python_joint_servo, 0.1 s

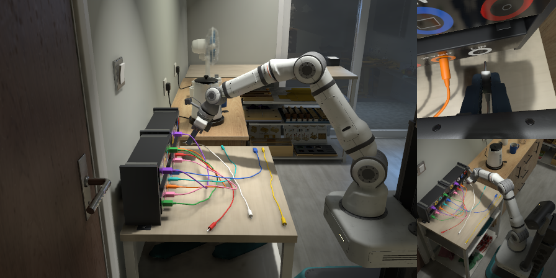R joints 26 30 87 14 35 -27, 688 -275 67, 49 -8 -87, -16 -99 0, 11. Torso joints 275. Base. Camera 637 1154 624, -2 -93 -36, -100 2 -1
arm.servo_j([0.460, 0.518, 1.519, 0.250, 0.619, -0.469])
arm.gripper.move(0.011)
torso.move(0.275)
base.move(0.000, 0.000, 0.000)

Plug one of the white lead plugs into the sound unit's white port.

arm.servo_j([0.470, 0.546, 1.491, 0.326, 0.647, -0.623])
arm.gripper.move(0.000)
